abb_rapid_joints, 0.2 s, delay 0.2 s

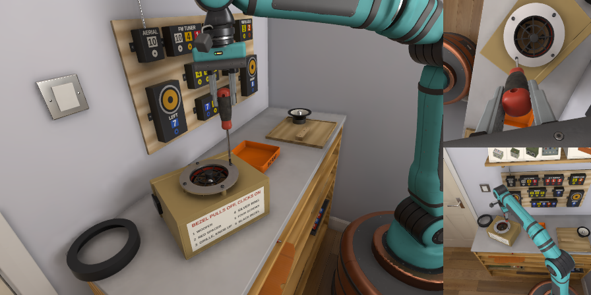R joints -31 7 72 0 101 101, 621 337 1144, 0 0 -100, 94 35 0, 30. Camera 377 824 1301, 43 -78 -46, -90 -43 -10
MoveAbsJ [-31.0,7.3,71.9,0.0,100.6,100.7], vmax, fine, tool0;
g_MoveTo 30.2;

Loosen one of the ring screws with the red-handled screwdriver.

MoveAbsJ [-31.1,7.3,72.6,-0.2,100.1,83.9], vmax, fine, tool0;
g_MoveTo 21.0;
